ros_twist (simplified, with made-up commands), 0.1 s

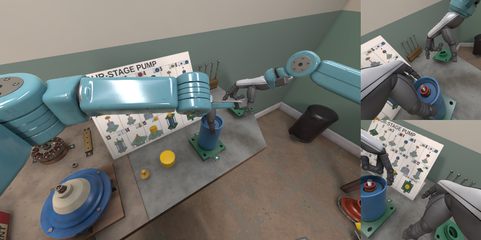R 538 -301 141, -14 31 -94, 91 42 0, 60, tips 16 -4 125, 15 98 126, 6 44 74. L 473 -182 149, -7 -33 -94, -98 21 0, 51, tips 15 -3 124, 15 -92 125, 6 -45 62. Base. Camera 181 -16 482, 68 -14 -72, -20 -98 0

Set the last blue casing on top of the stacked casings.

right_twist: {linear: {x: 0.000, y: 0.000, z: 0.000}, angular: {x: 0.00, y: 0.00, z: 0.00}}
right_gripper: {position: 0.059}
right_thumb: {thumb_x: 0.000, thumb_y: 0.000, thumb_z: 0.000}
right_index: {index_x: 0.000, index_y: 0.000, index_z: 0.000}
right_middle: {middle_x: 0.000, middle_y: 0.000, middle_z: 0.000}
left_twist: {linear: {x: 0.000, y: 0.000, z: 0.000}, angular: {x: 0.00, y: 0.00, z: 0.00}}
left_gripper: {position: 0.059}
left_thumb: {thumb_x: 0.000, thumb_y: 0.000, thumb_z: 0.000}
left_index: {index_x: 0.000, index_y: 0.000, index_z: 0.000}
left_middle: {middle_x: 0.000, middle_y: 0.001, middle_z: 0.023}
cmd_vel: {linear: {x: 0.000, y: 0.000}, angular: {z: 0.00}}
